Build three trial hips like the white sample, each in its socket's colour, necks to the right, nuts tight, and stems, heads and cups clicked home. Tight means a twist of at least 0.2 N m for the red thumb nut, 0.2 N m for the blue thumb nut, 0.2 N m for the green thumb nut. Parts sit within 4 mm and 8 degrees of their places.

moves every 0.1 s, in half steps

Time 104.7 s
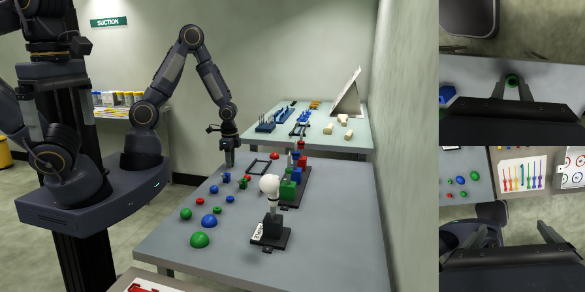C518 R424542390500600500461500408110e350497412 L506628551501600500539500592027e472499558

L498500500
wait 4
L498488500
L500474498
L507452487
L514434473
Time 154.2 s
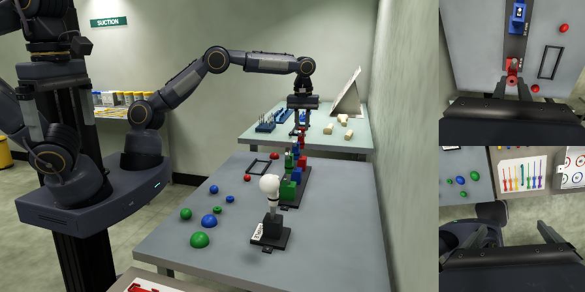C518 R424542390500600500461500408110e350497412 L574586531500600500412500547024e496518533

L496498500500614502500
L494498500500614500500
L494498500500614500500
L494498500502614502500
L494498500502616502500
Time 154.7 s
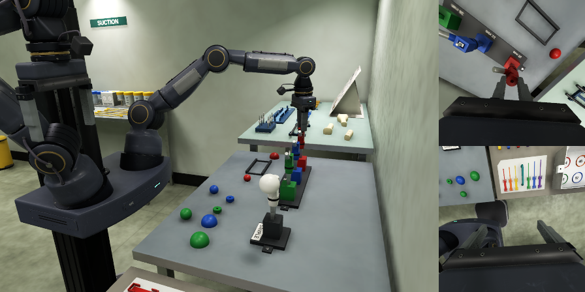C518 R424542390500600500461500408110e350497412 L574586531501600500496500600024e496518537

L494498502502616502500
L494498502502612502500
L494498502502614502500
L494498502502614500500
L496498502502614500500
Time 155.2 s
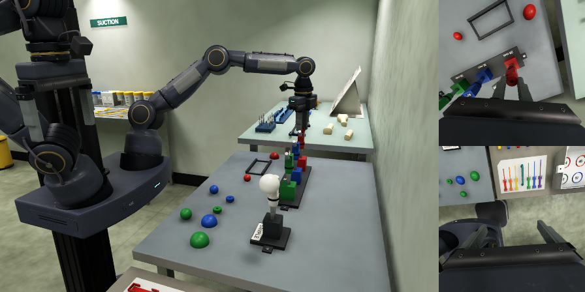C518 R424543390500600500461500408110e350497412 L574586530500600500585500553024e496519541

L496498502502616500500
L496498502502614500500
L496498504500616500500
L496498504500616500500
L498498502502614500500
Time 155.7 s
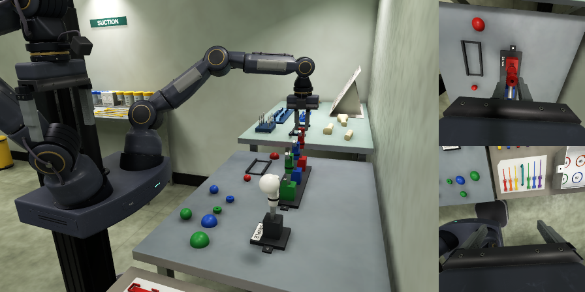C518 R424543390500600500461500408110e350497412 L574586530500600500587500451024e497520544

L498498502502614500500
L498498502500612500500
L498498502500600500500
L498498502500588500500
L498496502500576500500e505510512
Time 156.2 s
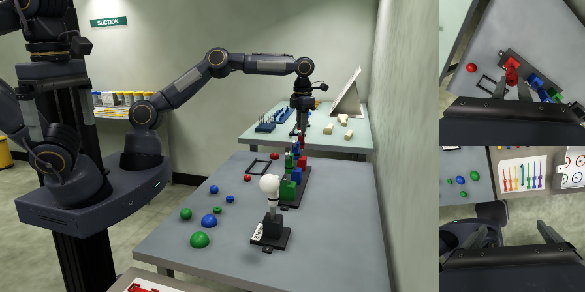C518 R424543390500600500461500408110e350497412 L574586531500600500509500400024e497522547

L498496502500544500500
hold
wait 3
L498496500
hold
L496496500
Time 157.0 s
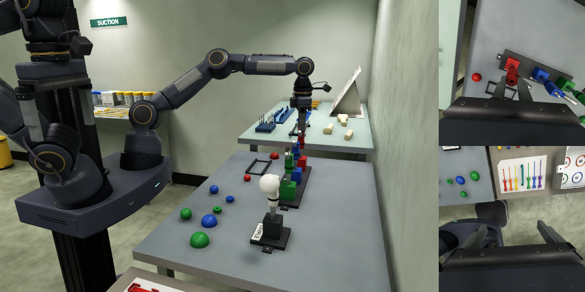C518 R424542390500600500461500408110e350497412 L574586531500600500490500401024e497523549

hold
hold
L498496500500500500510
L498496500500500500508
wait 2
L496496500
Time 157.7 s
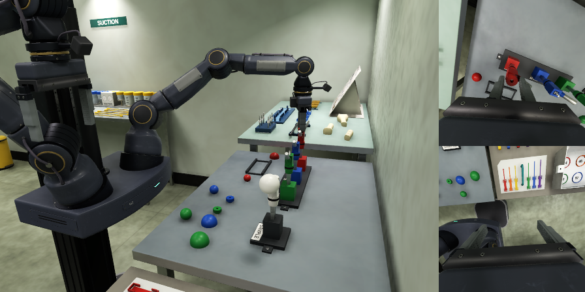C518 R424542390500600500461500408110e350497412 L574586531500600500490500401032e497523548

hold
L498498500500494500500
L498494500500470500500
L498490500500442500500
L498490500500414500500
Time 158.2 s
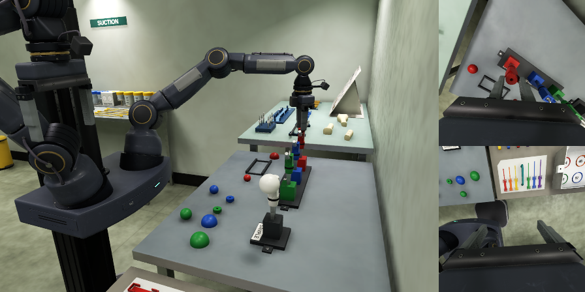C518 R424543390500600500461500408110e350497412 L574585530500600500512500401032e497522548

L498496502500398500500
L498498502500390500500
L498498500500390500500
L498498500500388500500
L498498500500388500500
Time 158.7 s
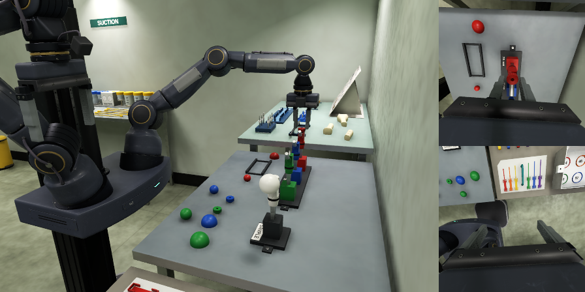C518 R424543390500600500461500408110e350497412 L574585530500600500590500456032e497520544

L498498502500388500500
L498498502500388500500
L498498500500388500500
L498498500500388500500
L498500500500386500500
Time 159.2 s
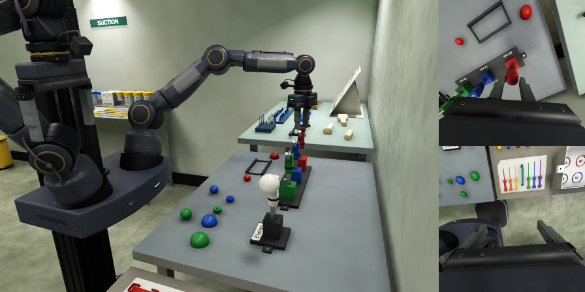C518 R424543390500600500461500408110e350497412 L574584531500600500577500563032e496519541

L498500500500386500500
L498498500500386500500
L498498500500390500500
L498498502500388500500
L498498502500386500500
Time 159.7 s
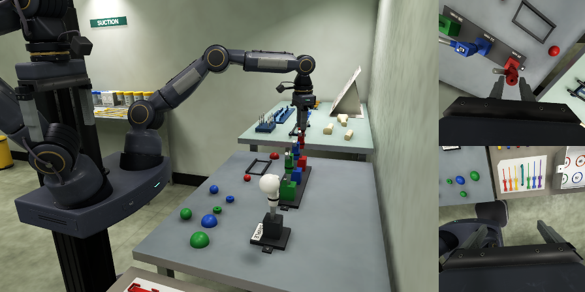C518 R424543390500600500461500408110e350497412 L574584531500600500483500599032e496518537

L498498500500390500500
L498498500500390500500
L498498502500386500500
L498498502500390498500
L498498502500390498500
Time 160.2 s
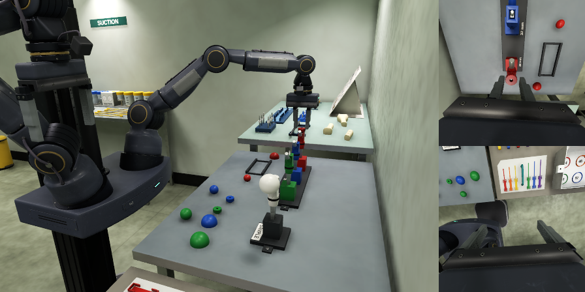C518 R424543390500600500461500408110e350497412 L574584531500600500407500536032e496518534

L498498500500390500500
L498500500500388500500
L498500500500386500500
L498498500500386500500
L498498502500388500500
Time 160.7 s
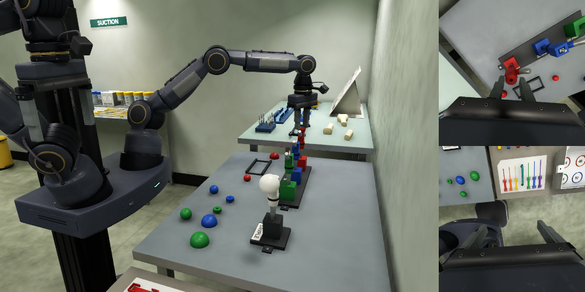C518 R424543390500600500461500408110e350497412 L574585531500600500422500438032e496518529

L498498502500388498500
L498500500500392498500
L498504500500408500500
L498508500500430500468
L498504502500462500500
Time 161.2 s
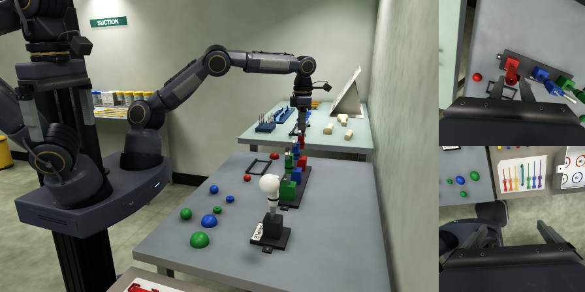C518 R424543390500600500461500408110e350497412 L574586530500600500488500401032e496518526

L498500502
hold
hold
hold
L498498500500512500500
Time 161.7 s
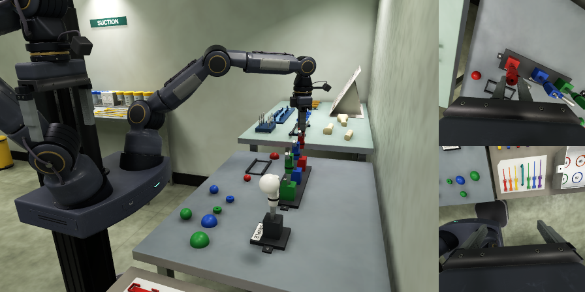C518 R424543390500600500461500408110e350497412 L574586531500600501493501400024e496519526

L498498500500552500500
L498498500500592500500
L498498500500610500500
L498498500500614500500
L498498498500616500500
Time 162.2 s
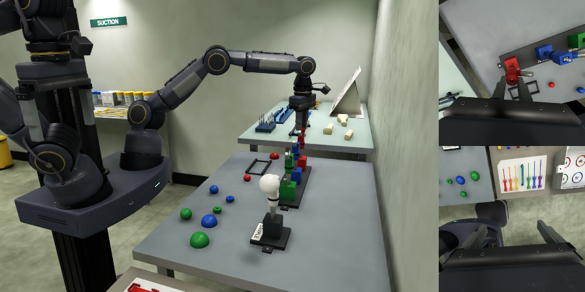C518 R424542390500600500461500408110e350497412 L574586531500600500419500441024e496518529

L496498498500616500500
L496498498500614500500
L496498498500616500500
L496498498500614500500
L494498498500614500500
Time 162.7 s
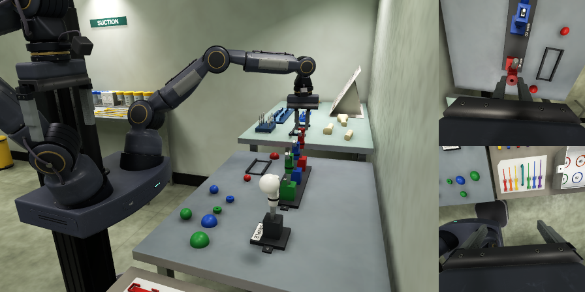C518 R424542390500600500461500408110e350497412 L574586531500600501409500541024e496518533

L494498498500614502500
L494498498500616502500
L494498498500616502500
L494498498500614502500
L492498499500612502500
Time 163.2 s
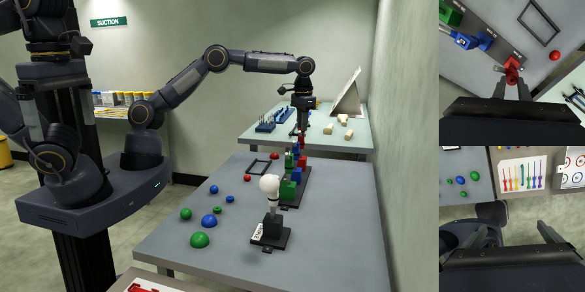C518 R424542390500600500461500408110e350497412 L574586531501600500492500600024e496518537

L492498499500614502500
L492498499502614502500
L492498499502614502500
L492498501502614502500
L494498502502614502500
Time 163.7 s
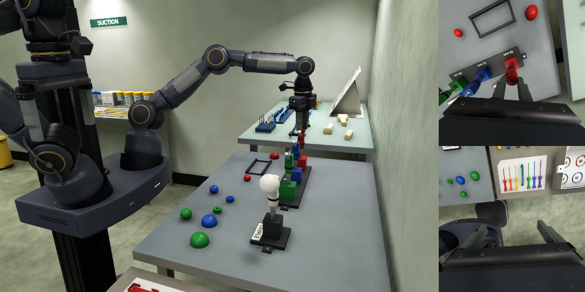C518 R424542390500600500461500408110e350497412 L574586530501600500583500556024e496519541

L494498502502614502500
L494498502502612502500
L494498502502614500500
L496498502502614500500
L496498502502614500500
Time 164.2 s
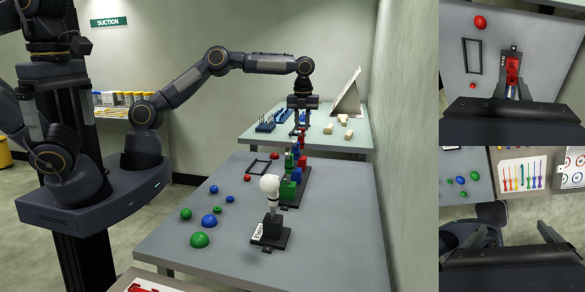C518 R424542390500600500461500408110e350497412 L574586530500600500590500456024e497520544

L496498502502614500500
L496498502500612502500
L498498502500610502500
L498498502500594500500
L498498502502578500500
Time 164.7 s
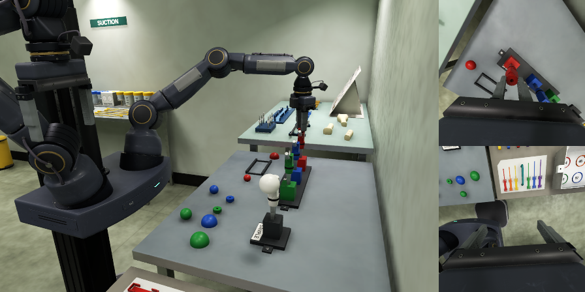C518 R424542390500600500461500408110e350497412 L574586531500600500516500401024e497522547

L498498500502568500500
L498498500500546500500e503510512
L498496500500520500500
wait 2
L498496500502500500510
L498496500502500500508
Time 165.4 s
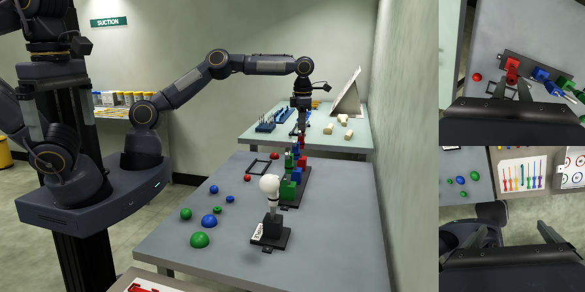C518 R424542390500600500461500408110e350497412 L574586531500600500489500401024e498523549

hold
hold
hold
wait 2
L496498500500500500500
L498500502500492500500
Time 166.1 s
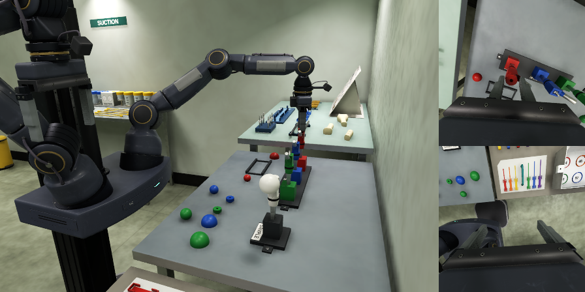C518 R424543390500600500461500408110e350497412 L574586530500600500489500401032e498523549

L498494502500468500500
L498492500500438500500
L498494500500406500500
L498496500500390498500
L498498502500380498500
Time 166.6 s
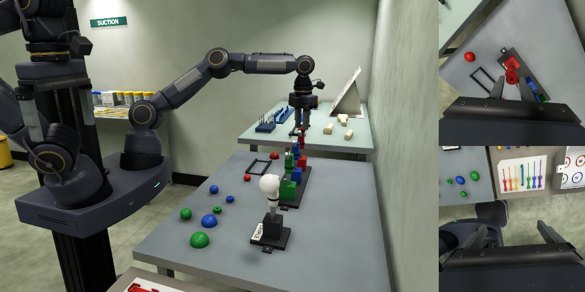C518 R424543390500600500461500408110e350497412 L574585530500600500551500414032e497522547

L498498502500380500500
L498498500500378500500
L498498500500380500500
L496498500500378500500
L498498502500378500500
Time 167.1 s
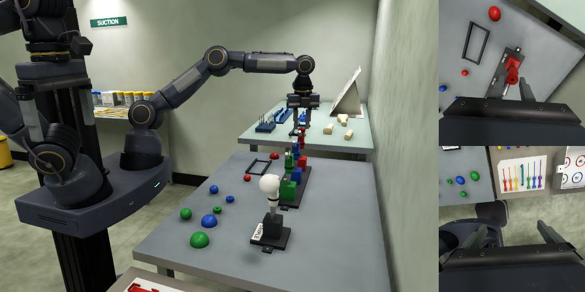C518 R424543390500600500461500408110e350497412 L574585530500600501600500498032e497520543

L498498500500380498500
L498498500500378498500
L498498502500380500500
L498500500500382500500
L498500500500380500500
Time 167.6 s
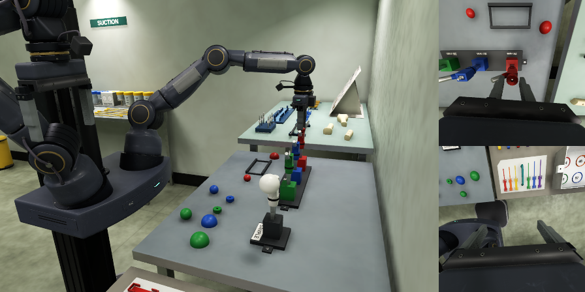C518 R424543390500600500461500408110e350497412 L574585531500600501536499593032e496519540

L498498500500380498500
L498498502500378498500
L498498502498376498500
L498498500498380500500
L498498502500380500500
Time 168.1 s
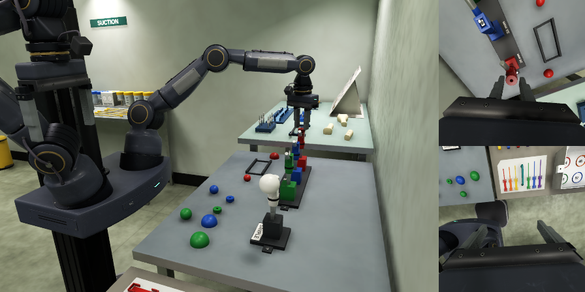C518 R424543390500600500461500408110e350497412 L574585531500600500440500580032e496518536

L498498500500380500500
L498498500500376498500
L498498502500380498500
L498498502500380500500
L498500502500380500500
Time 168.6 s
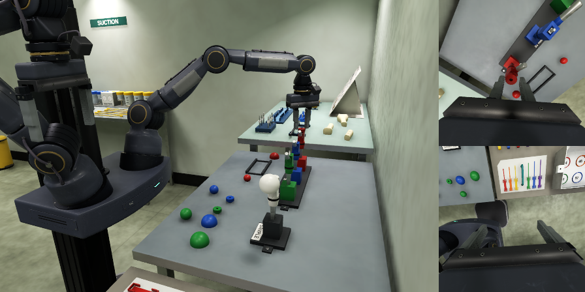C518 R424543390500600500461500408110e350497412 L574585531500600501404500470032e496518531

L498500500500380498500
L498498500500378498500e499500492
L498498500500384500500
L498504502500408500500
L498506500500434498468e499502482
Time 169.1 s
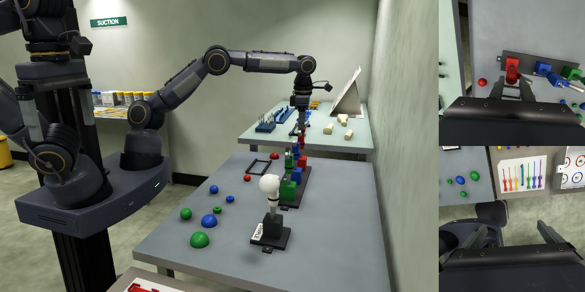C518 R424543390500600500461500408110e350497412 L574585530500600501476501403032e496518528

L498504500500464498500
hold
hold
L498500502500500500500
hold
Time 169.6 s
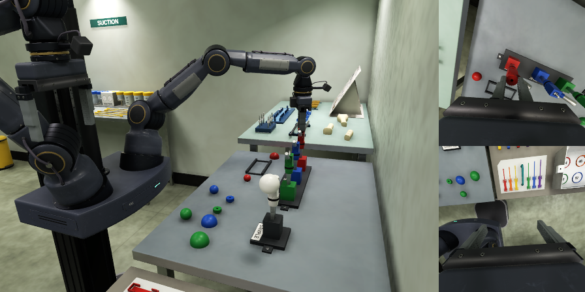C518 R424542390500600500461500408110e350497412 L574586531500600501492501400024e496518527

L498500500500514500500
L498500500500558500500
L498500500500598502500
L498500500500616502500
L498500500500618502500
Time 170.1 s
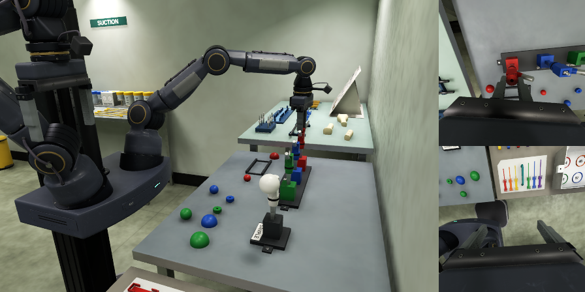C518 R424543390500600500461500408110e350497412 L574586531500600501436501423024e496518529

L496500500500618502500
L496500498498616502500
L496500498498616502500
L496500498500616502500
L494500498500618502500
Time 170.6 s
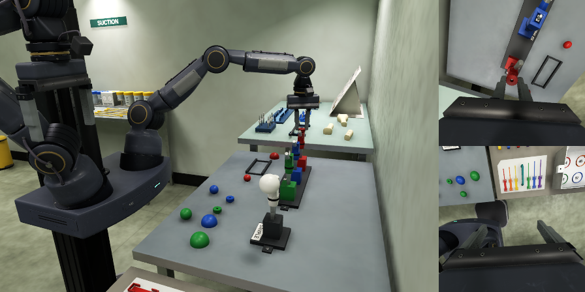C518 R424542390500600500461500408110e350497412 L574586531501600501400501510024e496518533

L494498498500618502500
L494498498500618504500
L494498498500620504500
L494498498500618504500
L492498499502616502500
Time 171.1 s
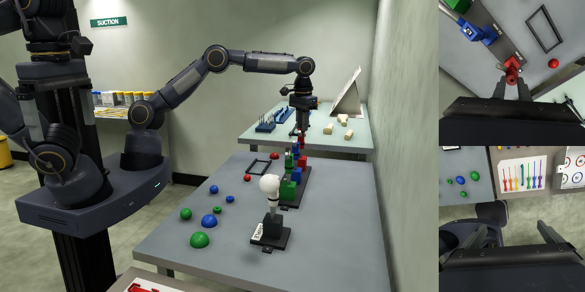C518 R424542391500600500461500408110e350497412 L574586531501600500472500596024e496518538

L492498499502620502500
L492498499502618502500
L492498499502620502500
L494498502502616502500
L494498502502616502500
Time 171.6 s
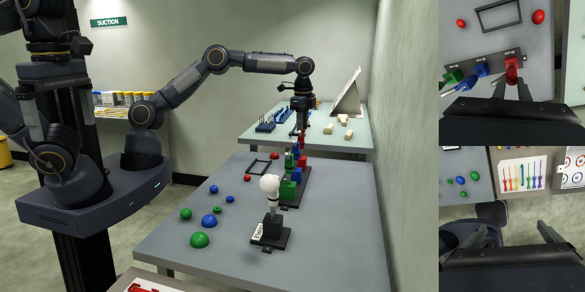C518 R424542390500600500461500408110e350497412 L574586530501600500573500568024e496519542

L494498502502618502500
L494498502502618502500
L494498502502618500500
L496498502502620500500
L496498502502616500500
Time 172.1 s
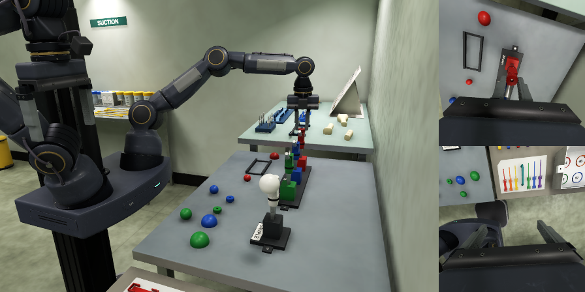C518 R424542390500600500461500408110e350497412 L574586530500600500594500466024e497521545

L496498502502616500500
L496498502500618502500
L496498502500618502500
L498498502502606500500
L498498502502572500500
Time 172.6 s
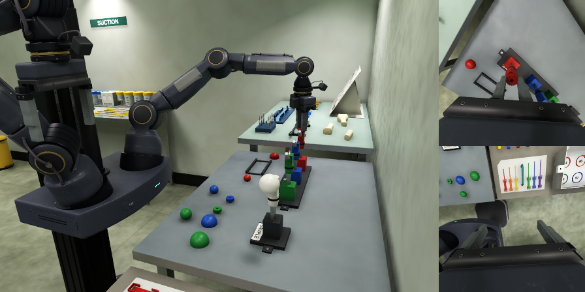C518 R424542390500600500461500408110e350497412 L574586531501600500517500401024e497522548

L498498500500544500500
L498498500500532502500
L498498500502526500500e505510510
L498496500500516500500
hold
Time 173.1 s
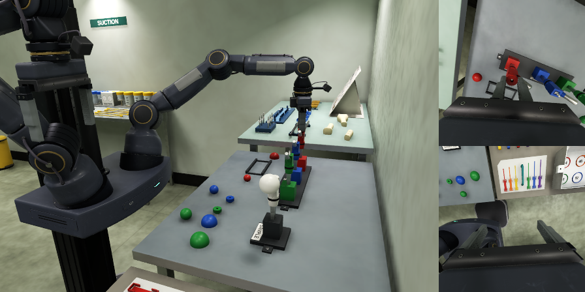C518 R424542390500600500461500408110e350497412 L574586531500600500489500401024e498524550

L498496500500502500500
hold
L498498500500502500510
L498498500500502500508
hold
hold
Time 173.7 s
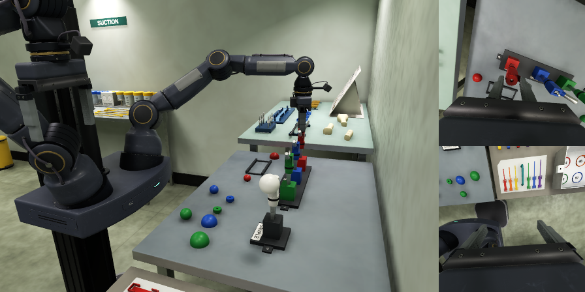C518 R424542390500600500461500408110e350497412 L574586531500600500488500401032e498524550

L496498500500492500500
L496492502500466500500
L498490502500446500500
L498492500500448500500
L498498500500450500500
